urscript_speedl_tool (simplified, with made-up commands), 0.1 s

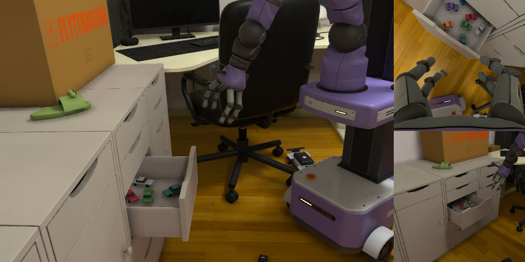R 44 389 1027, -42 91 -1, -47 -20 86, 85, tips 18 -54 147, 18 47 147, -18 47 147, -18 -47 147. Camera 1032, -2 40 92, 100 5 0

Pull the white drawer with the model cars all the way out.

speedl(in_tool([0.058, -0.028, 0.125, -0.02, -0.04, -0.64]), a=5)
rq_move(109)
set_thumb([0.000, 0.024, -0.001])
set_index([0.000, 0.014, -0.001])
set_middle([0.000, 0.013, -0.001])
set_ring([0.000, -0.014, -0.001])
